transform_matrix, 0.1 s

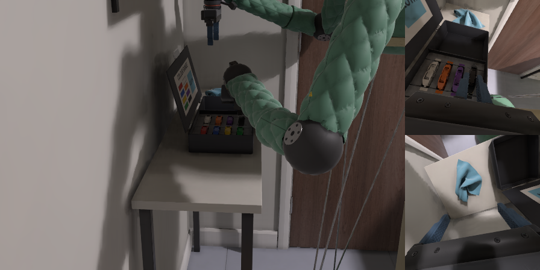R 644 -450 255, 0 0 -100, 0 100 0, 110. L 483 -74 103, 7 -76 -64, -100 -9 0, 17. Base. Camera 274 1470 593, 20 -91 -35, -98 -21 -2
right matrix: -1.000 0.000 -0.003 0.644 0.000 1.000 0.002 -0.450 0.003 0.002 -1.000 0.255; gripper: 0.110
left matrix: 0.058 -0.996 0.071 0.483 -0.640 -0.092 -0.762 -0.074 0.766 -0.001 -0.643 0.103; gripper: 0.017
base: 0.000 0.000 0.000

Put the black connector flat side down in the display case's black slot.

right matrix: -1.000 0.000 -0.001 0.644 0.000 1.000 0.001 -0.450 0.001 0.001 -1.000 0.255
left matrix: 0.058 -0.996 0.072 0.480 -0.641 -0.092 -0.762 -0.081 0.766 -0.002 -0.643 0.091; gripper: 0.000
